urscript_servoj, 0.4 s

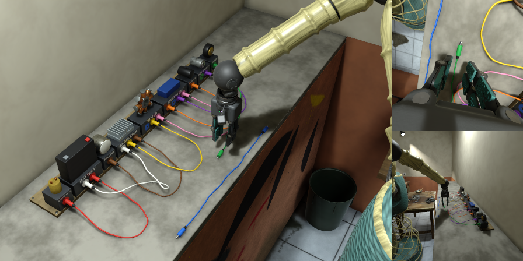R joints 156 44 14 121 -59 -58 -44, 608 -354 1078, 1 -1 -100, 99 -14 1, 33. Torso joints 669. Base. Camera 285 649 2053, 28 -68 -67, -92 -39 0
servoj([2.7281, 0.7709, 0.2490, 2.1077, -1.0334, -1.0053, -0.7741])
rq_move(180)
set_torso([0.669])
set_base([0.000, 0.000, 0.0000])

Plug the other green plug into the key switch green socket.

servoj([2.7164, 0.7684, 0.2528, 2.1147, -1.0342, -0.9913, -0.7692])
set_base([0.000, 0.000, 0.0006])
